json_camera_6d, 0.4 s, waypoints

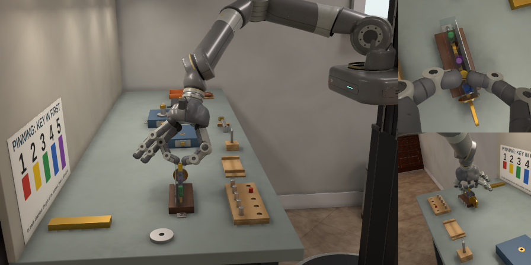R -51 82 1105, -18 96 -23, -96 -12 26, 4, tips 0 -15 158, 30 111 168, 0 12 161, -30 111 167. Base. Camera 504, -3 -95 -30
{"arm": {"position": [-0.051, 0.082, 1.105], "rotation": [-0.222, -0.263, -0.939, -0.958, -0.120, 0.260], "gripper": 0.004, "thumb": [0.000, -0.015, 0.158], "index": [0.030, 0.111, 0.168], "middle": [0.000, 0.012, 0.161], "ring": [-0.030, 0.111, 0.167]}, "base": [0.000, 0.000, 0.000]}

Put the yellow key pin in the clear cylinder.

{"arm": {"position": [-0.051, 0.087, 1.106], "rotation": [-0.221, -0.263, -0.939, -0.958, -0.121, 0.259], "gripper": 0.000, "thumb": [0.000, -0.014, 0.157], "index": [0.030, 0.110, 0.168], "middle": [0.000, 0.009, 0.159], "ring": [-0.030, 0.111, 0.167]}, "base": [0.000, 0.000, 0.000]}
